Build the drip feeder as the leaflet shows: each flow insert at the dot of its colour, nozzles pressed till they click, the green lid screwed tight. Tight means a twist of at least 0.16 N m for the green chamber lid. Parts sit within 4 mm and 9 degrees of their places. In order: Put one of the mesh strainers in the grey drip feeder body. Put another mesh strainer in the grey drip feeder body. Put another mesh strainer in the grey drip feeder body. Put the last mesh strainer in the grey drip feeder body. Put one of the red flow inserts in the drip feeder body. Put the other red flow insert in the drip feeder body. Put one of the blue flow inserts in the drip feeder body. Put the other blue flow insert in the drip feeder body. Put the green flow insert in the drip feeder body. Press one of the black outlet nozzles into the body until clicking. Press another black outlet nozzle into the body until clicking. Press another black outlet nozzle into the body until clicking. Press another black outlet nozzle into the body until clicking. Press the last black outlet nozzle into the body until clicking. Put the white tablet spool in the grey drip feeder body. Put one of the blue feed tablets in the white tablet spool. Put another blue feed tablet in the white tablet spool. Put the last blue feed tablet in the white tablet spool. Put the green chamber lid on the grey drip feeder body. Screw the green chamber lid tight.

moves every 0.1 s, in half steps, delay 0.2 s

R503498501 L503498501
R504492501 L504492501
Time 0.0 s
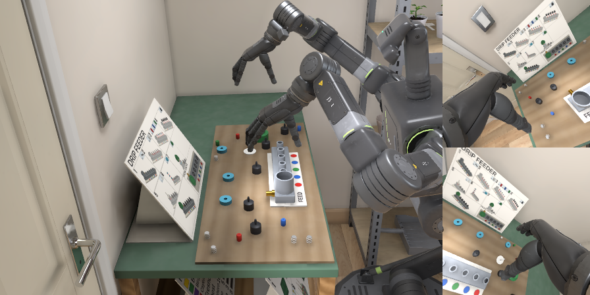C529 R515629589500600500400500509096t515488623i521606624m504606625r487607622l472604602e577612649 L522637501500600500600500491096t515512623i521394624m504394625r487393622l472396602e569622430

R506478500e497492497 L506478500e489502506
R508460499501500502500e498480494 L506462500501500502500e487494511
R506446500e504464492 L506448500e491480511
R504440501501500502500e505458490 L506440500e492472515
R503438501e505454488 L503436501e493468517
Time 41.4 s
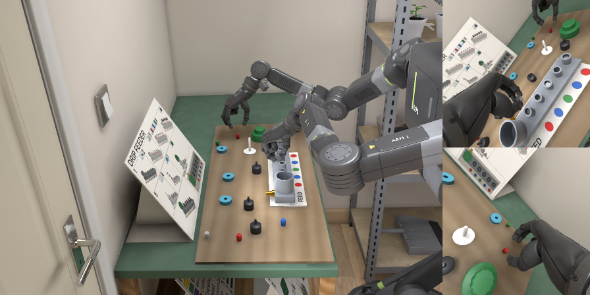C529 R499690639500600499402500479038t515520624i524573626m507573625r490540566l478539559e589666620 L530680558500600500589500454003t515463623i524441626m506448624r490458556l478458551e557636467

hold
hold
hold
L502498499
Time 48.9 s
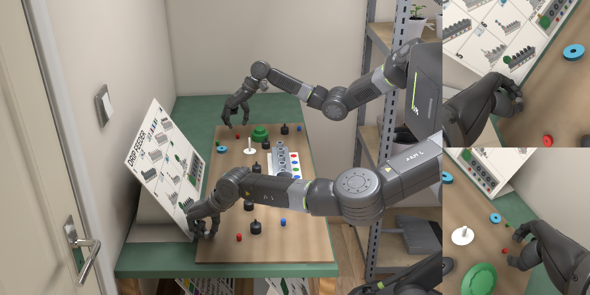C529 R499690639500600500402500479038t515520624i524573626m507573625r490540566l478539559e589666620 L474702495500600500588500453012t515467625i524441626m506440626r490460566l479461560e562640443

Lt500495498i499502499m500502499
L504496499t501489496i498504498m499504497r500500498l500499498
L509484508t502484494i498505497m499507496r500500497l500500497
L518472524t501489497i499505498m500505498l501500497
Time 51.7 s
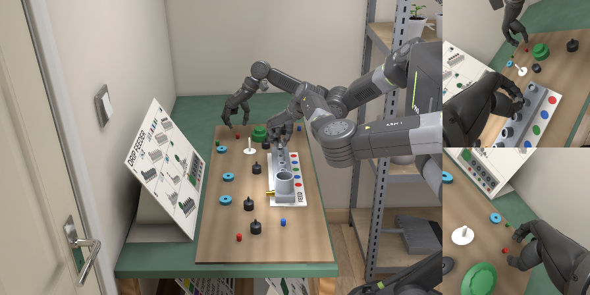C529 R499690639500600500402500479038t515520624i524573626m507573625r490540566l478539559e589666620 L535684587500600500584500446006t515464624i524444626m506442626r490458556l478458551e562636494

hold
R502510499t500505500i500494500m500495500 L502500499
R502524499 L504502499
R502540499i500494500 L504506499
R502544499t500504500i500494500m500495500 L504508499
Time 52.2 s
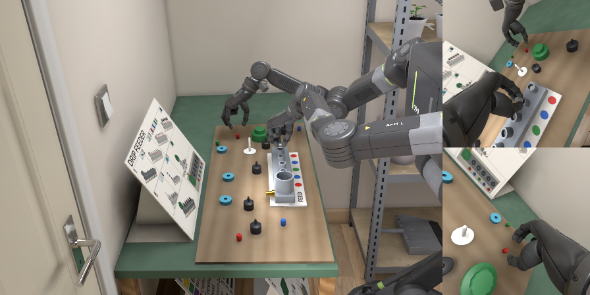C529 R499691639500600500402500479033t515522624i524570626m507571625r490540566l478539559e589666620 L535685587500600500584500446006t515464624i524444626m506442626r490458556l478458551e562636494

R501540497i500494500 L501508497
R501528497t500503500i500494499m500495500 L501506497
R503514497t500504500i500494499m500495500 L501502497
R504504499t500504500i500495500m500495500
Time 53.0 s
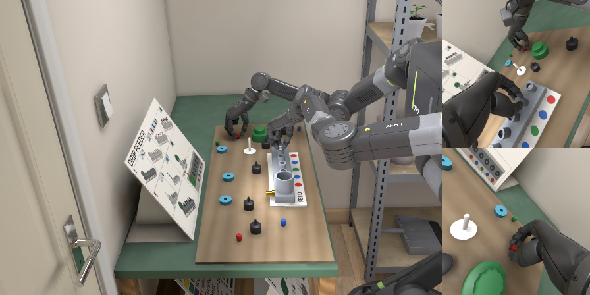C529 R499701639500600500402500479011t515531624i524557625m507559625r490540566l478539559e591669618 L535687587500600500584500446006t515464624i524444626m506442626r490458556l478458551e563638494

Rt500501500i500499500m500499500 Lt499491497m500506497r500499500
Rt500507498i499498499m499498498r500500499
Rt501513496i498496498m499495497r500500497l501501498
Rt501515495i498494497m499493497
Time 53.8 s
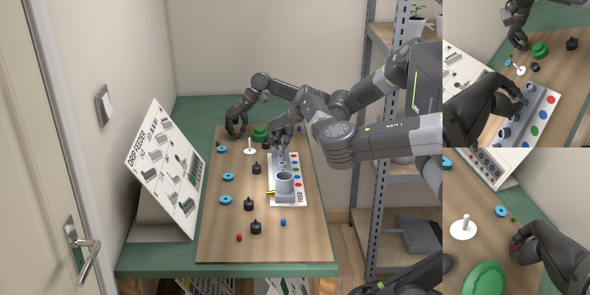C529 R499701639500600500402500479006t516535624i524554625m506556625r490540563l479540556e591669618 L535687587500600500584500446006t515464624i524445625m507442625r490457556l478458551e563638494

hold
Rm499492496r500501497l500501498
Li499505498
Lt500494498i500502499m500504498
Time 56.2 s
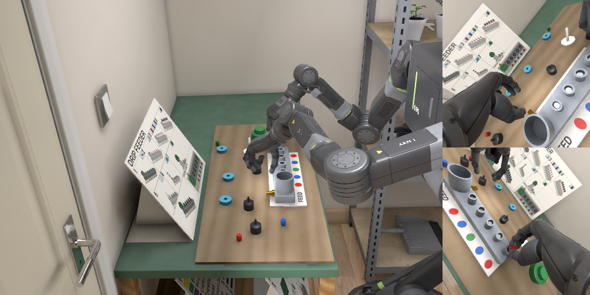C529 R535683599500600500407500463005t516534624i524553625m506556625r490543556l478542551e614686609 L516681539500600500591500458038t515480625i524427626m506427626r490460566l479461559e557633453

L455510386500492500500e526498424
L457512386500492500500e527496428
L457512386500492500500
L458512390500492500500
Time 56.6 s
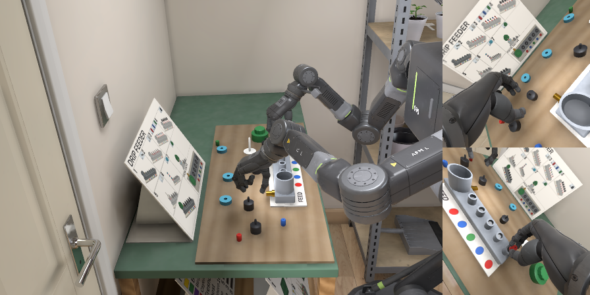C529 R535684598500600500407500463005t516534624i524553625m506556625r490543556l478542551e614686609 L507684517500600500593500463038t515480625i524427626m506427626r490460566l479461560e562634437

L459512393500494500500
L465516410498494501500
L478520440
L490518470
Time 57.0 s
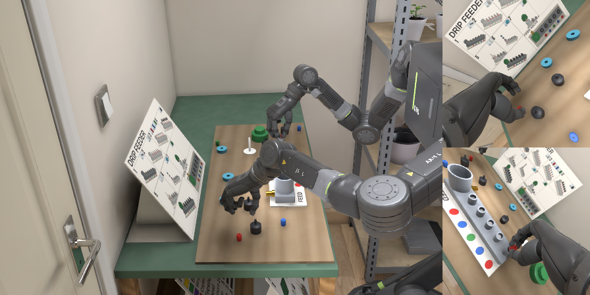C529 R535684598500600500407500463005t516534624i524553625m506556625r490543556l478542551e614686609 L499687496500600500595500468038t515480625i524427626m506427626r490460566l479461560e568633425

L496508487
Rt499513496r500501500
hold
hold
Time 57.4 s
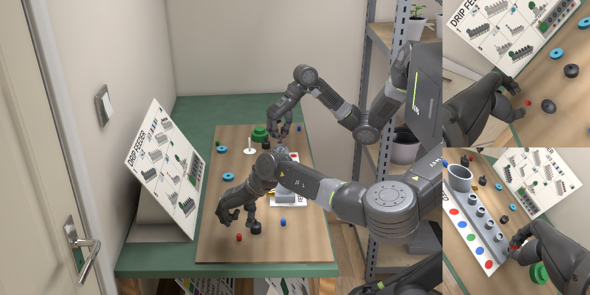C529 R535684598500600500407500463005t516534624i524553625m506556625r490543556l478542551e614686609 L496690490500600500595500469038t515480625i524427626m506427626r490460566l479461560e570634422

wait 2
R503498501 L503498501
hold
L503498501
hold
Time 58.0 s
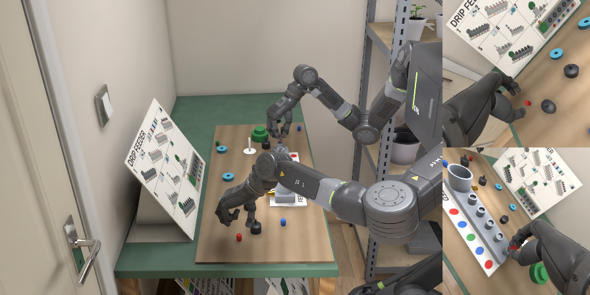C529 R535684598500600500407500463005t515534624i524553625m506556625r490543556l478542551e614686609 L496690490500600500595500469038t515480625i524427626m506427626r490460566l479461560e570634422

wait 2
R499502498 L502510499t500494500i500506500m501506500
R499508498 L502524499
R499512498 L502540499i500506500m500506500
R502512499 L499546498t500495500i500506500m500506500
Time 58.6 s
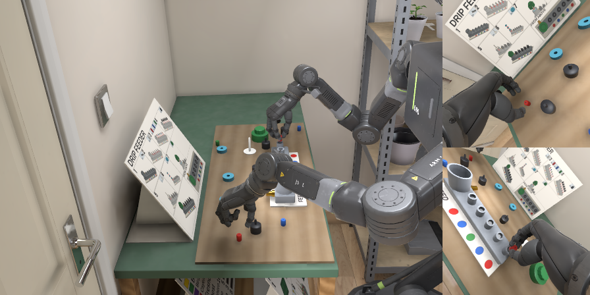C529 R535684598500600500407500463005t515534624i524553625m506556625r490543556l478542551e614686609 L496691490500600500595500469032t515477625i524430626m506430626r490460566l479461560e570635422

R502510499 L501542497t500495500i500506500m500506500e502514506
R502508499 L502532499t500495500i500506500m500506500
L502514499t500495500i500506500m500506500
Lt500495500i500506500m500506500
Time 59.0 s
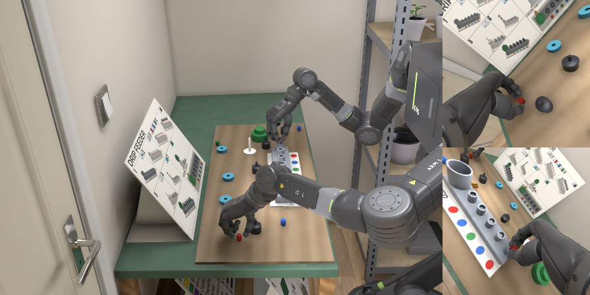C529 R535687598500600500407500463005t515534624i524553625m506556625r490543556l478542551e615687609 L496699490500600500595500469018t515471625i524438626m506437626r490460566l479461560e570638423

L502498499t500495500i500506500m500506500
Li500506500m500506500
Lt500496499i499503499m500503499
Lt500490497i498504498m500504497r500500498l500499499
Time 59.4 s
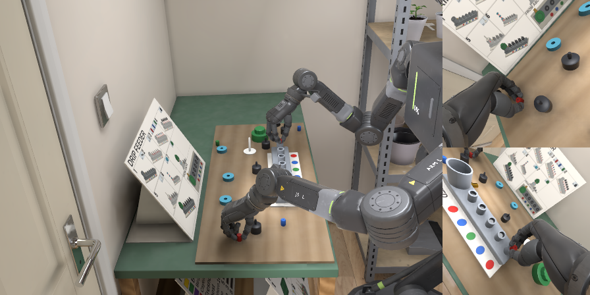C529 R535687598500600500407500463005t515534624i524553625m506556625r490543556l478542551e616687609 L496701490500600500595500469009t515467625i525444626m506443626r490460566l479461560e570639424

Lt501484495i498505497m499506496r500500497l501500497
Lt502484494i498507497l501499497
Rt500510497i498496498m500494497 L502494499r500500497
R502498499500498500500t500503499i499499499m500498499 L502476499m500507496r500500497l501500498
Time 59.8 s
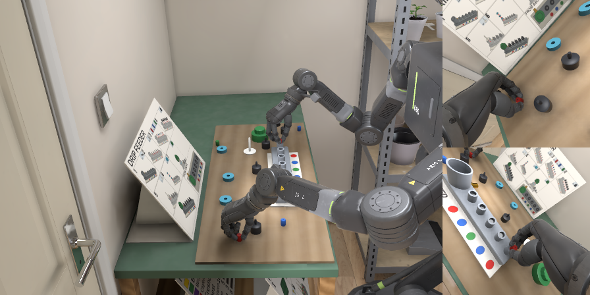C529 R535687598500600500407500463005t515534624i524553625m506556625r490543556l478542551e616687609 L496701490500600500595500469006t515465625i524444626m506444626r490460564l479461558e570639424

R502498499500496500500t500499500i500501500m500501500 L503452503t501487496l500500498
Rt500499500i501501500m500501500 L509424516500502500500r500500497l500500498
Rt500498500i500502500m500502500 L521410531500504500500
R502496499t500498500i500502500m500502500 L539422561500506500500r499500497l500499498e483468512
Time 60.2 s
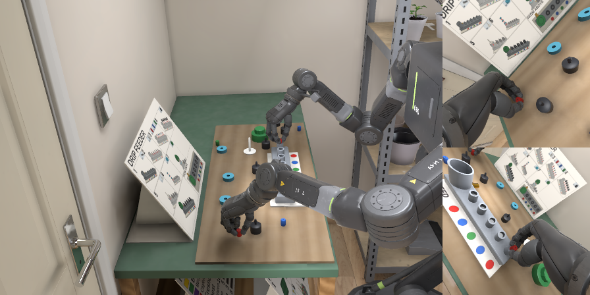C529 R535687598500600500408500461008t515533624i524554625m506557626r490543556l478542551e616687609 L496695491500600500595500469006t515465624i524444626m506444625r491460561l479460555e570637423

R503490501t500495500i500508500m500507500r500499501l500499501 L552446584500508500500e478482528
R506476504501502502500t500490500i500514500m500512500r500500503l500500503 L562468602500508500500e474492542
R509464514501508502500t500488500i500516500m500513500r500498506l500499504e492488521 L563474606500508500500r500499499l500499498e472498551
R520466536500520500500t500493500r500499503l501497504e512486536 L566478607500508500500e471498560
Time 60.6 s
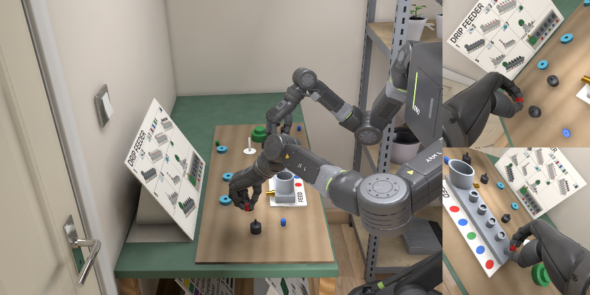C529 R535686598500600500408500461017t515529624i524559625m506562626r490543557l478541552e615687609 L504683503500600500594500465006t515465624i524444626m506444625r490460558l479459553e567632425

R532482561500530500500r500497504l501497504 L565480605500508500500e472500564
R541498575500538500500r500498504 L565480605502508499500m499506497r500499499e473500572
R542508579500540500500 L567480604500508500500e475500578
R540512578500540500500l500500502 L565480603500506500500e477498585
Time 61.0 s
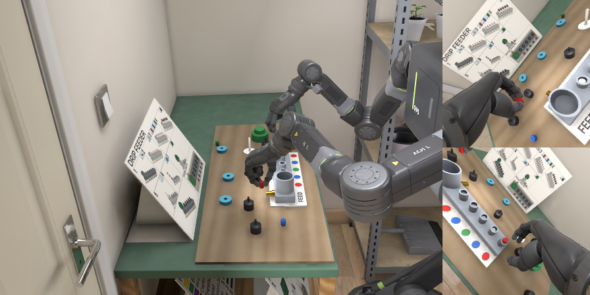C529 R539682607500600500403500474038t515520624i524573625m506573626r490540562l479539557e617685614 L516679524500600500592500460006t515465624i524444626m506444625r490459557l478459551e562632436

R539514576500540500500r500501502 L565484603500506500500r500498499e480498588
R539514576502540499500 L558502595500506500500
R539514576502540499500 L550524578500508500500
R539512576502540499500 L532538546
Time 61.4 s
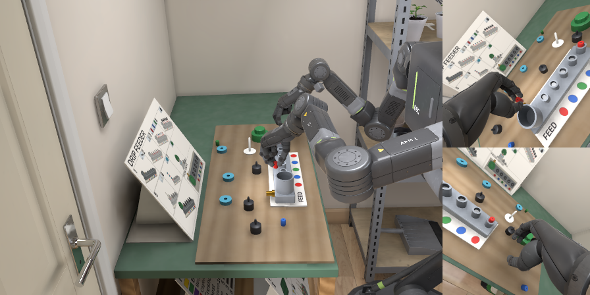C529 R547684622499600499400499501038t515520624i524573625m506573626r490540565l478538559e627687615 L528676544500600500590500456006t515465624i524444626m506444625r490457556l478459551e557631452

R538514574500540500500 L514542518
R538514574500540500500 L504528501
R538512572502536499500 L501512497
R532510561502530499500 L499500498
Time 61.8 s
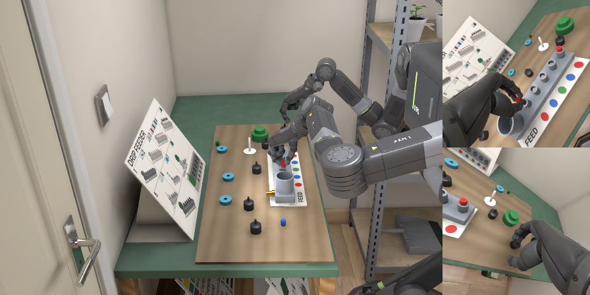C529 R554687637499600499404499528038t515520624i524573625m506573626r490540566l478538559e634688614 L533683553500600500589500454006t515465624i524444626m506444625r490457556l478459551e557636461

R523508545502524499500
R514504523
hold
hold
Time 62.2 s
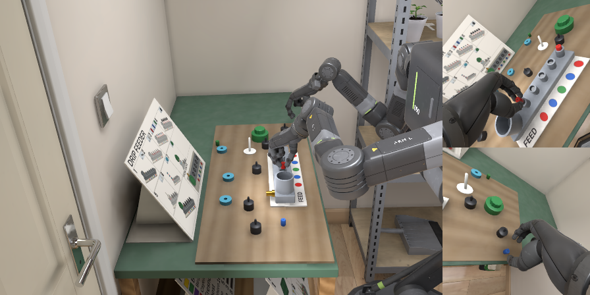C529 R559690648499600500411500546038t515520624i524573625m506573626r490540566l478538559e638688613 L533684553500600500589500454006t515465624i524444626m506444625r490457556l478459551e557637461

R499496498500500500500
hold
hold
hold
R499498496 L499498496
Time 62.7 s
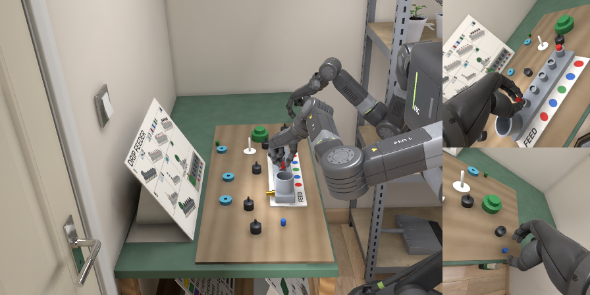C529 R560690649500600500411500546038t515520624i524573625m506573626r490540566l478538559e638688613 L533684553500600500589500454006t515465624i524444626m506444625r490457556l478459551e557637461

hold
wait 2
R499510498t500503500i500498500m500496500 L501504497
R499524498t500505500i500496500m500494500 L504508499
R499540498t500505500i500496500 L504514499
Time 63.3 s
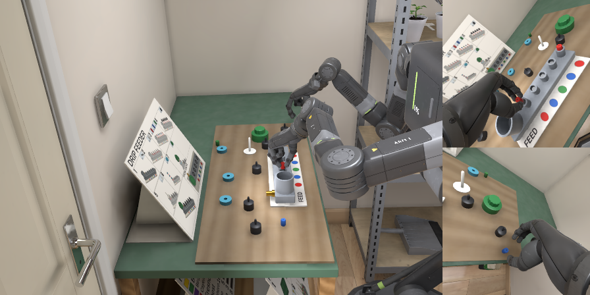C529 R559690649500600500411500546038t515520624i524573625m506573626r490540566l478538559e638688613 L533684553500600500589500454006t515465624i524444626m506444625r490457556l478459551e557637461

R500544500t500505500i500496500m500494499 L502512499
R500542500t500504500i500496500m500494499 L501510497
R502532499t500504500i500496500m500495500 L499506498i498509497
R501516497t500504500i500496500m500496500 L499504498
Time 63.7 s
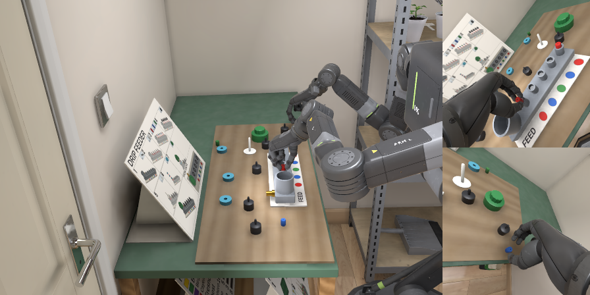C529 R559696649500600500411500546027t515525624i524569625m506567625r490540566l478538559e640689610 L533686553500600500589500454006t515465624i524444626m506444625r490457556l478459551e558638461

Rt500504500i500496500m500496500
Rt500504500i500496500m500495500
Rt500505500i500496500m500495500
Rt500505500i500496500m500495500
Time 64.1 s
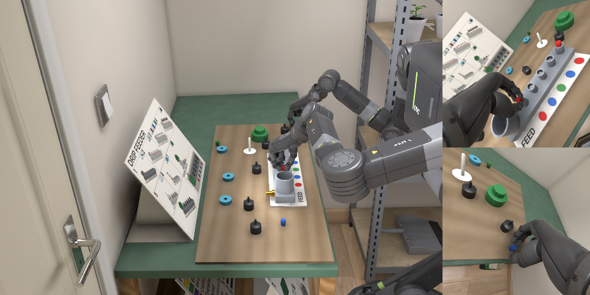C529 R559701649500600500411500546017t515530624i524564625m506561625r490540566l478538559e642690608 L533687553500600500589500454006t515465624i524444626m506444625r490457556l478459551e558639461

Rt500503500i500496500m500497500 L501498497
Rt500499499i500495500m500500499
Ri500495500m500500499
Ri500495500
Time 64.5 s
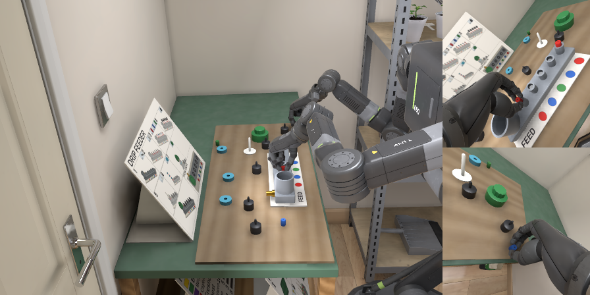C529 R559701649500600500411500546009t515533625i524559625m506557626r490540566l478538559e642690608 L533687553500600500589500454006t515465624i524444626m506444625r490457556l478459551e558639461

R498490492t500504500i499500500m500499500 Lt501493498i499504498m500503499
R492474482500496500500t501510498i499499499m500497499r500500498l501501499 L499498498500498500500t500499500i500501500m500501500
R483460459500488500500t501509498r500500497l501501497 Lt500501500i500499500m500499500
R474454431500476500500i499496498m500496498 Lt500502500i500498500m500498500
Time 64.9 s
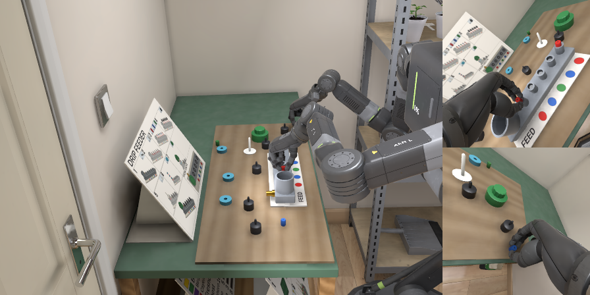C529 R559700648500600500411500546009t515532624i524556626m506557625r490540566l478538559e641690608 L533687553500600500589500454006t515465624i524444626m506444626r490457556l478459551e558639461

R464454409500464500500t500508498i499495498m499495498r500500497l501500497 Lt500502500i500498500m500498500
R461456397500460500500r500500497 L501496497t500502500i500497500m500497500
R457456394500458500500t500510497i499495498m499494498l500500498e451496505 L501484497t500507500i500490500m500491500r500502504l500500502
R457458394500458500500t500509497m500495498r500500497l500500498 L501466497502498499500t500512500i500486500m500486500l500501503
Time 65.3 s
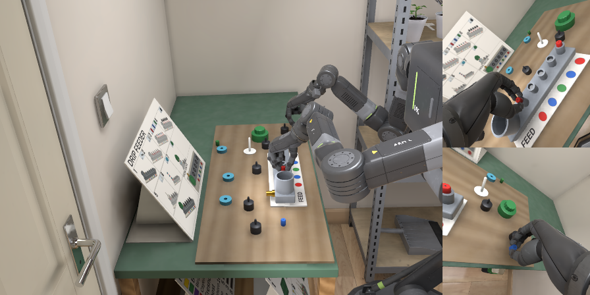C529 R555693637500600500406500534007t516534624i524556625m506557625r490540563l479539556e638689610 L533687553500600500589500454011t515468625i524442626m506442626r490457556l478459551e558639461

R457458394500458500500t500510497l500500498 L498450480500496500500i500488500m500488500r500502507l501502506e492468488
R459458391498458501500t500509498i499496499r500501497l500501498 L495444451500494500500r500500504
R459456391498458501500t500510497l500501498 L491456421500492500500m501497500r500500504l500500503
R459454391498458501500t500512496i499495498m500494497e430472525 L490480398500492500500l500500502
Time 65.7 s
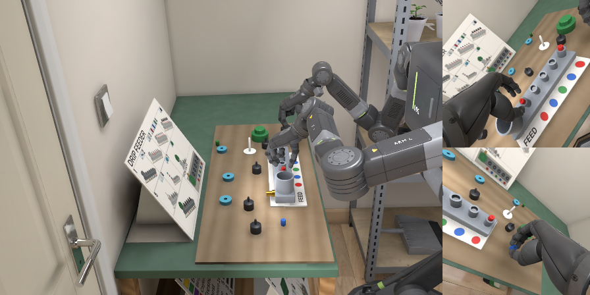C529 R546685617500600501400500506006t515535624i524556625m506556625r491540559l479539554e628688611 L533682552500600500590500455034t514478625i524429626m506429626r490459560l478460554e557636461

R460468395500460500500t500510496i499495498m500495497r499501498l500501499e444464541 L489500386500492500500t501500500r500500502l500500502
R463494405500462500500t500509497e459472530 L487508382500492500500
R473520429498468501500t500510496r499501499l500501499 L489510386499490498500r500501501
R485534461498478501500t500512496m500494497r500502499 L490512385499490498500r500501501l500500501
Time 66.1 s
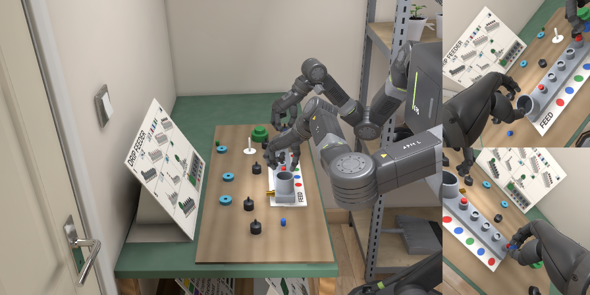C529 R538678596500600501402500478006t516535624i524556625m506556625r490541557l479541552e614684615 L531677534499600500592500460039t514480625i524427626m507426626r490459564l478460558e559633445

R496532487498488501500t500513496i498494498 L490522392500490500500e546500409
R501520497t500508498i499496499m500495498 L493540408500492500500e546506426
L496552436500494500500
L498550469500496500500
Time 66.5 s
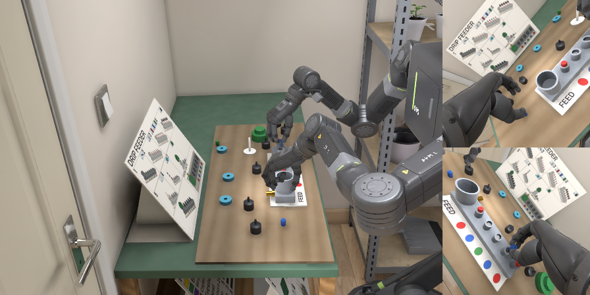C529 R534683587500600500407500463006t516535624i524556625m507556625r490543556l478542551e613683616 L529680513500600500594500466038t515480625i524427626m507426626r490460565l478461559e567633426

L499536490
hold
hold
hold
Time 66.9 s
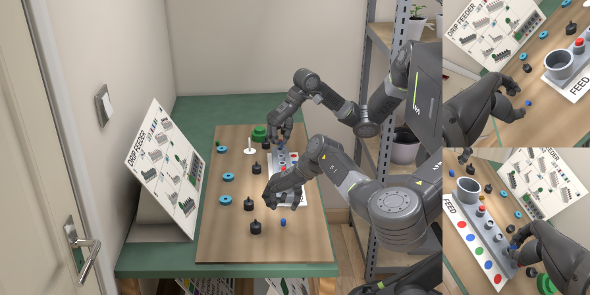C529 R535684587500600500407500462006t515534624i524555625m507556625r490543556l478542551e614683615 L528689504500600500595500469038t515480625i524427626m507426626r490460566l478460560e572637419

hold
hold
R502498499
L503498501
R503498501
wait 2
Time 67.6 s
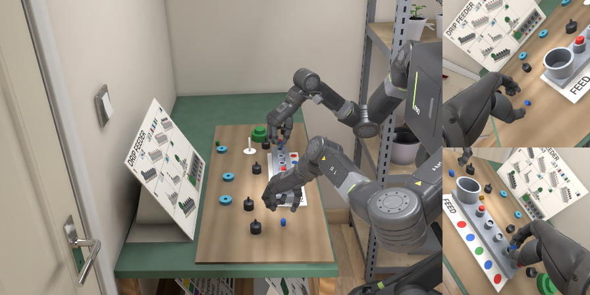C529 R535684587500600500407500462006t515534624i524555625m507556625r490543556l478542551e614683615 L528690504500600500595500469038t515480625i524427626m507426626r490460566l478460560e573637420

hold
R502502499 L500512500t500494500i500507500m500506500
R502506499 L500526500
R502512499 L500540500i500507500m500506500
R502512499 L499544498t500495500i500508500m500506500
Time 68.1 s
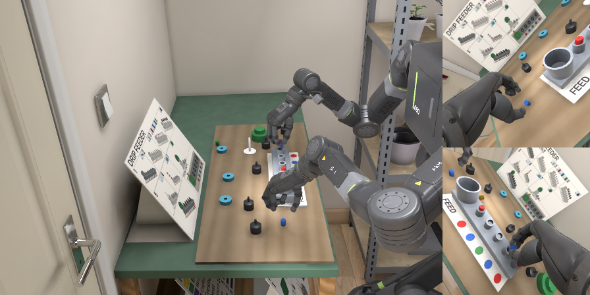C529 R535684587500600500407500462006t515534624i524555625m507556625r490543556l478542551e614683615 L528690505500600500595500469036t515479625i524428626m507428626r490460566l478461560e573637420

R502510499 L501542497t500496500i500507500m500506500
R502508499 L502532499t500495500i500508500m500506500
L502518499t500495500i500508499m500506499
Lt500495499i500508499m500506499
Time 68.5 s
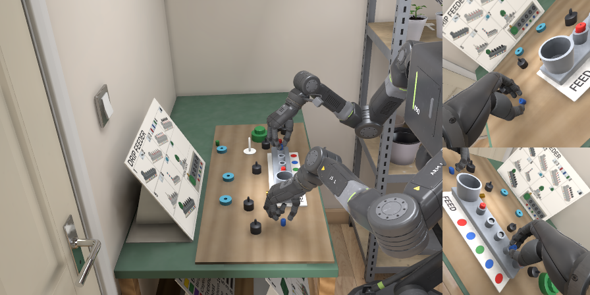C529 R535686587500600500407500462006t515534624i524555625m507556625r490543556l478542551e616684615 L528699505500600500595500469020t515472625i524439626m507436626r490460566l478460560e574642421

Lt500495500i500507500m500506500
Lt499500500m500502500
Lt500495499i499502499m499502499
Lt501489496i498503498m499504497r500500497l501500498
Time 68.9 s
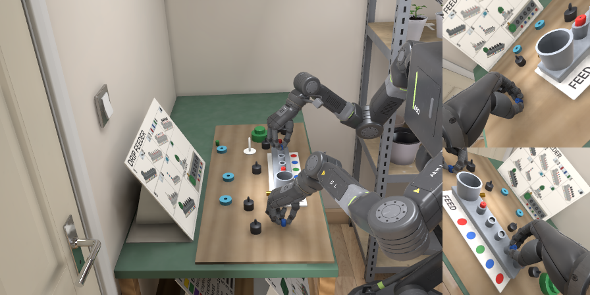C529 R535687587500600500407500462006t515534624i524555625m507556625r490543556l478542551e616684615 L528701505500600500595500469008t515468625i524447626m507442626r490460566l478460560e574643421

Lt502484494i498504497m499506496
Rt500504499i499498499m500498499 L499488498t502486495m500506497r500500497l501500497e494488500
R502498499500498500500t500501500i500499500m500499500 L500468500t501487496i498507497m500508497r500500497
R502498499500496500500t500499500i500501500m500501500 L500440500500502500500l500500498
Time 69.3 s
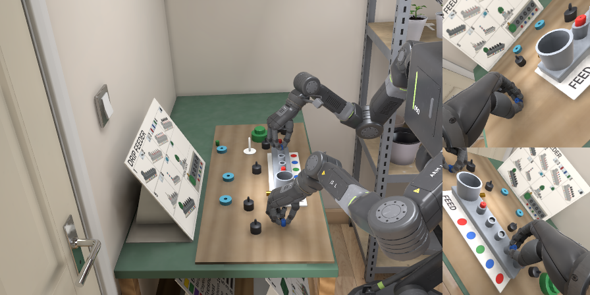C529 R535687587500600500407500462006t515534624i524555625m507556625r490543556l478542551e616684615 L528701505500600500595500469005t515465624i524448625m506442625r490460563l479460558e574643421

Rt500498500i500502500m500502500 L501414502500504500500r500500497l500500498
R502496499t500498500i500503500m500503500 L504404518500506500500i499506498r500500497l500500498
R502494499t500497500i500503500m500503500 L506410544500506500500e466456530
R498484501500502500500t500492500i500510500m500509500r500498504l500499503 L509430575500508500500r500499498l500499498
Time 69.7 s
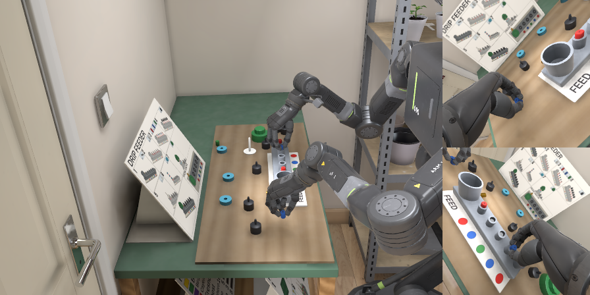C529 R535687587500600500408500461010t515532624i524557625m507558625r490543556l478542551e616684616 L528691505500600500595500468005t515465624i523448625m506442625r490460560l479460555e573638420

R492468507500506500500t500488500i500514500m500514500 L510456598500508500500
R476462518500514500500t500491500i500512500r500498507l501498506 L513478611499508498500
R452472534500526500500r500500504l500499504 L514488615500506500500m500509496r499499498l500499498
R435490546500536500500t500499500r500500504l500500503 L513490613500506500500e465496606
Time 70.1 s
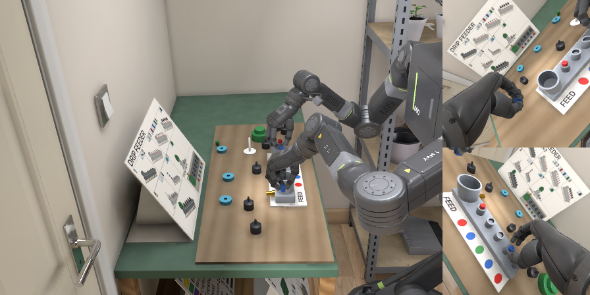C529 R534684587500600500407500462027t515525624i524566625m507567625r490542559l478541553e614683616 L529678517500600500593500464004t515465624i524449625m506442626r491459558l479460553e565632429

R427502553500540500500r500500502l500500502 L513490613501508502500e472492608
R427508553501542502500r500500502 L513490613500508500500i498505498r500498499
R427512553501542502500r500500502 L513490613500508500500
R429512552503542501500l501500501 L513502605500506500500
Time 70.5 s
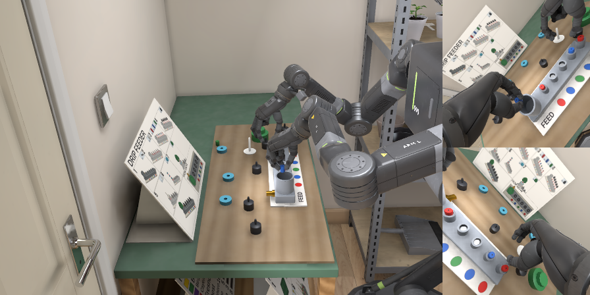C529 R523682596501600499402500482038t515520624i524573625m507573625r490541564l478540557e606680615 L531676539500600500591500459004t515465624i524449625m507442625r490458556l478459551e558632449

R427512553503542501500r500499501 L512522591503506501500
R426510551503540501500 L509540562503506501500
R428510550501540502500l500500501 L505544530e507518527
R426510551501542502500 L504534507
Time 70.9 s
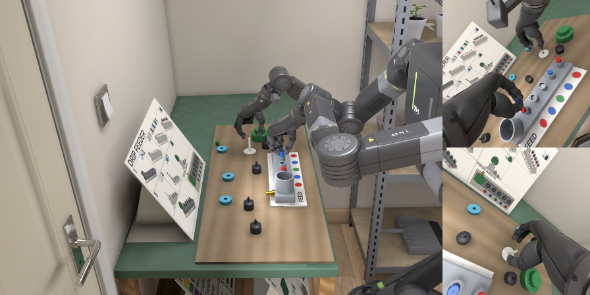C529 R509684607500600500401500510038t515520624i524573625m507573625r490541566l479539559e598678613 L533677560501600499589499455005t515465624i524449625m507442625r490457555l478459551e556633469

R428512550501542502500 L503516497
R426512551503542501500
R427510553503542501500
R434508549501538502500
